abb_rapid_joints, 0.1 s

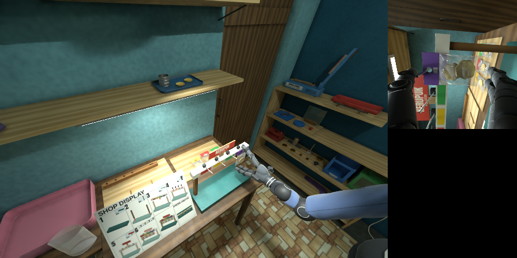R joints 57 77 -121 116 58 -4 -121, 659 -418 227, 93 36 -5, -5 -2 -100, 152, tips 0 -93 176, 15 90 178, -15 91 178. Torso joints 861. Base. Head -11 37. Camera 139 -26 910, 78 -14 -61, -18 -98 -1
MoveAbsJ [56.6,77.0,-121.0,116.2,58.1,-3.8,-120.6], vmax, fine, tool0;
g_MoveTo 152.3;
Set_thumb [0.0,-92.6,176.4];
Set_index [15.2,90.4,178.3];
Set_middle [-15.2,90.5,178.1];
Set_torso [860.6];
Set_base [0.0,0.0,0.0];
Set_head [-10.6,37.5];

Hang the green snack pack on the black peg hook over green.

MoveAbsJ [55.5,78.3,-121.3,117.1,58.9,-2.5,-121.1], vmax, fine, tool0;
Set_thumb [0.0,-92.9,176.4];
Set_index [15.2,90.9,178.4];
Set_middle [-15.2,90.1,178.1];
